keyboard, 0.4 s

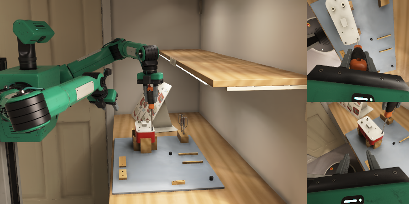R -185 325 1402, 20 64 74, 96 1 -27, 46. L -13 315 1525, 3 100 0, 92 -3 -39, 32. Base. Camera 577, 0 21 98, 100 1 0

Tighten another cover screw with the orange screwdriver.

L> d1 r4 x10
